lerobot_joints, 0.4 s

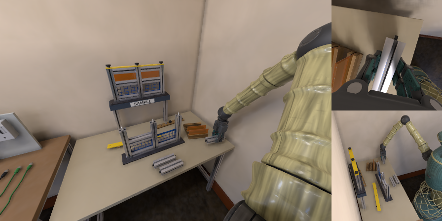R joints 163 45 -37 110 138 34 -90, 469 -720 61, 0 0 -100, -96 27 0, 38. Torso joints 555. Base. Head -31 30. Camera 127 -58 679, 74 -44 -50, -51 -86 -1
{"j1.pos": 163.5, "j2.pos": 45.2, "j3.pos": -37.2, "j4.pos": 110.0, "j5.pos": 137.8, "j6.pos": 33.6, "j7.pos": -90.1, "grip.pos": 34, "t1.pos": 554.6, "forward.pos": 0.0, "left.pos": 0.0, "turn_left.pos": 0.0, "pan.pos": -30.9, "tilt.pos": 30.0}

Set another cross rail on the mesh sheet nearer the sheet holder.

{"j1.pos": 165.5, "j2.pos": 37.5, "j3.pos": -31.3, "j4.pos": 115.6, "j5.pos": 139.9, "j6.pos": 36.8, "j7.pos": -85.5, "grip.pos": 24, "t1.pos": 555.1, "forward.pos": 0.0, "left.pos": 0.0, "turn_left.pos": 0.0, "pan.pos": -30.9, "tilt.pos": 30.0}
